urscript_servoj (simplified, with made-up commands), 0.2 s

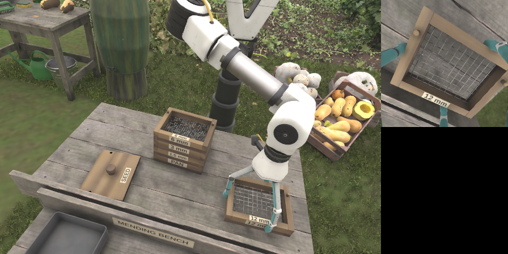R joints 82 8 -105 65 88 -72 -23, 665 15 871, 0 0 -100, 15 99 0, 151, tips 0 -77 200, 74 41 200, -73 40 200. Torso joints 451. Camera 1041 -203 1460, -75 3 -66, -5 99 10
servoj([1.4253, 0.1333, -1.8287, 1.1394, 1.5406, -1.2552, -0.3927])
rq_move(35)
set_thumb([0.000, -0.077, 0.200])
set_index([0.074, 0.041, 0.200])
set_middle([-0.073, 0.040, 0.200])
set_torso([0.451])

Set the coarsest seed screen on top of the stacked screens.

servoj([1.4621, 0.1411, -1.8311, 1.1637, 1.5710, -1.2728, -0.3865])
rq_move(57)
set_thumb([0.000, -0.061, 0.202])
set_index([0.044, 0.028, 0.204])
set_middle([-0.044, 0.027, 0.204])
set_torso([0.450])
